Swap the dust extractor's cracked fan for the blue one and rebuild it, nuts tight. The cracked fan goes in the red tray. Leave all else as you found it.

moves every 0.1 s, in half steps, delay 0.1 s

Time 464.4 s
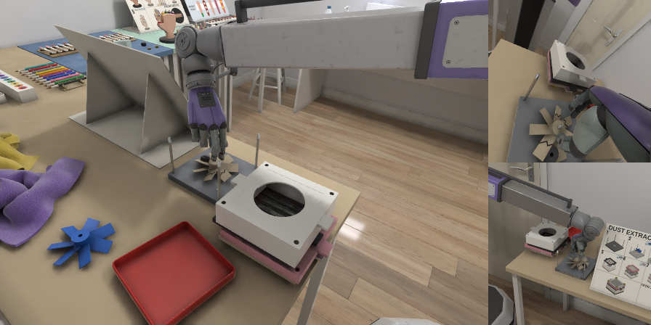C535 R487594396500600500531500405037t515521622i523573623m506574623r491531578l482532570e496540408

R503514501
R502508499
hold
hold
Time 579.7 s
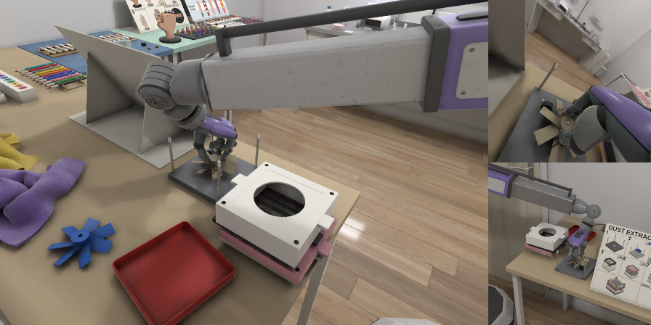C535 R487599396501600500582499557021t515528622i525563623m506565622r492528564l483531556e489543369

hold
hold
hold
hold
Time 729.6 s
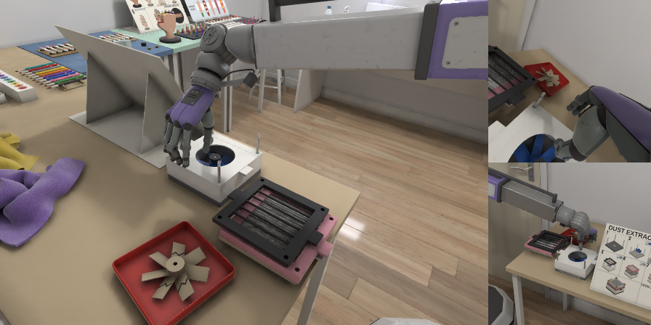C535 R477588383501600491445493417056t515512622i521583623m504583623r488584620l472585606e510536400

R504460500500504500500t500489500i500510499m500511500r500510500l500509497
R506444499500512500500t500489500i500510498m500511500r500511500l500508497
R512444497500530500500t500489500i500510498m500511500r500508500l500508496
R520458495499552498500t500489500i500510497m500511500r500508500l500508496
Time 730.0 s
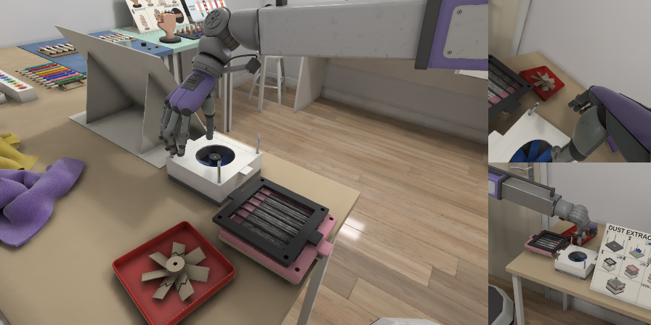C535 R478578383500600491436493423083t515499622i521596621m504597623r488597620l472596602e514526398

R527476491501574497500t500488498i500511496m500511498r500512498l500509495
R530490488501590497500t500488496i500511495m500511496r500513496
R534498486502596499500t500489495i500511494m500511494r500512495l500508494
R535498488500600500500t499492496r500508495l500507494
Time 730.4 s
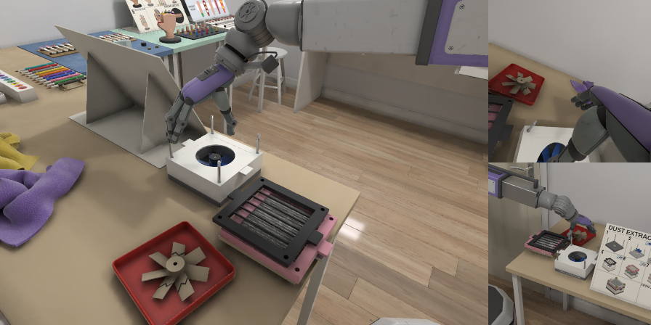C535 R483575381498600492406495465093t515486620i521608617m504609621r488609617l472604597e528523388

R534498486500600500500l500505496
R532500487499596498500t501498499l500503498
R531500486501594497500
R531500486502594499500t501500500
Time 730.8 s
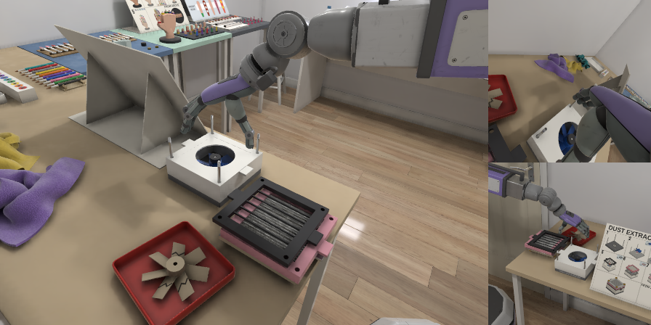C535 R490575379494600493407497537093t514480617i521613613m504615617r488615613l472611592e542523367

R529498487500594500500
R530498488500596500500
R530500488501598497500
R530500488501598497500
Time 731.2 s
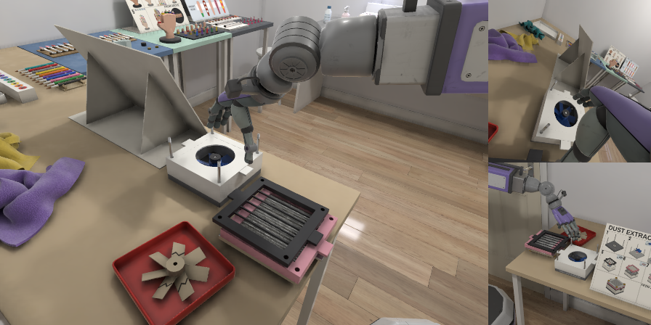C535 R496576376491600497453498588093t515480617i521613613m504615617r488615613l472611592e542522349

R530500488500600500500
R532504487500600500500
R532512487499598498500
R530522488499594498500
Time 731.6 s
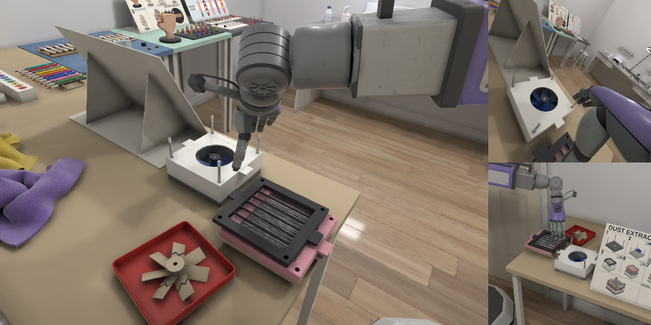C535 R503576374489599503523499597093t515480617i521613613m504615617r488615613l472611592e531523340

R527530491499586498500
R519532493499566498500
R514528496499542498500
R508522498499520498500
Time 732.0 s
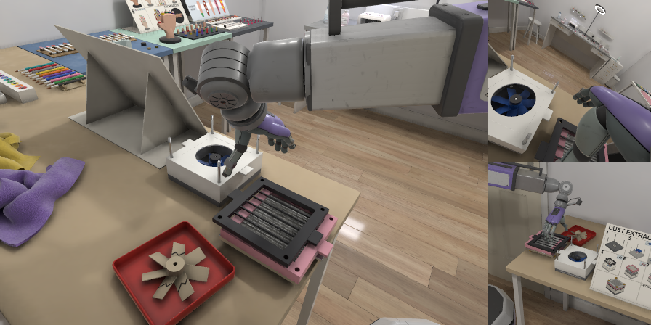C535 R508583372492599508573500568093t515480617i521613613m504615617r488615613l472611592e518529341

R504512500499506498500
hold
hold
hold
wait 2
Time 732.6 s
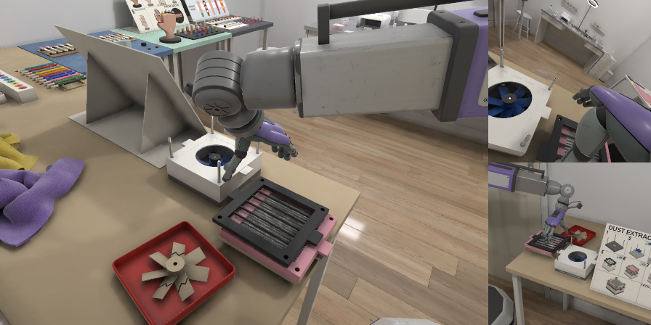C535 R508585371493599508575500566093t515480617i521613613m504615617r488615613l472611592e517530341

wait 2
R503512501
R503526501
R502542499
R502554499
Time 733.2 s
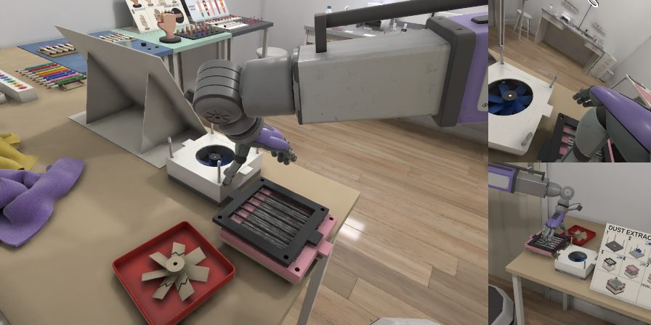C535 R508590371493599508575500566093t515480617i521613613m504615617r488615613l472611592e517535341

R502550499
R503538501
R503524501
R503514501
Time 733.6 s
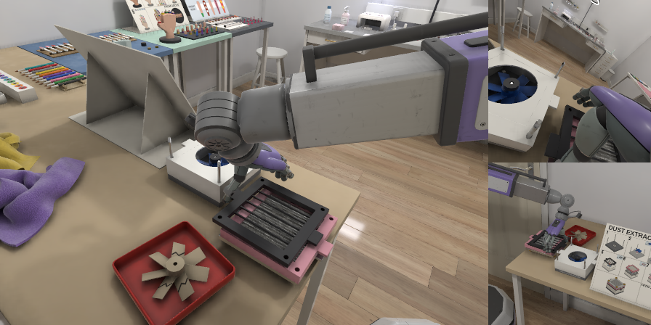C535 R508599371493599508575500566093t515480617i521613613m504615617r488615613l472611592e517541341

R501504502
R501500502
hold
R503498501
Rt500502501i500497502m500499501l500499501
Rt500505503i500494504m500495503r500497503l500496503
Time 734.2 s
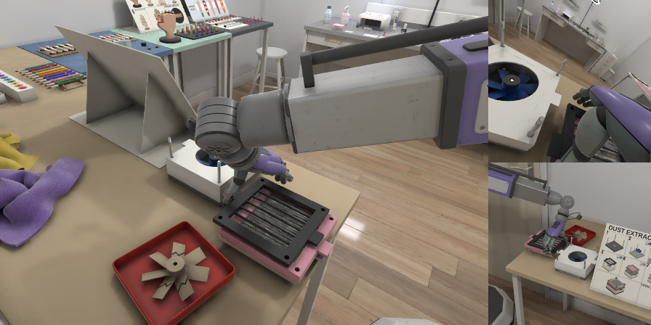C535 R508600371493599508575500566093t515480617i521613614m504615617r488615613l472611592e517543341

Ri500493504l500496503
Ri500493504m500495503r500495503l500496503
Ri500493503m500495503r500493503l500495503
Ri500494502r500492503l500495503
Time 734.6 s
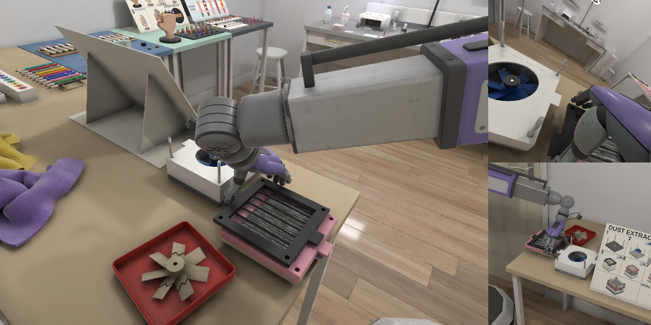C535 R508600371493599508575500566093t515484619i521605618m504609620r488611616l472606595e517543341

Rt500503501i500495502m500495502r500495503l500496503
Rt500503501m500495501l500497502
Rt500505502i500499500r500498501
Rt499505501i500499500m500495500r500501499l500498501
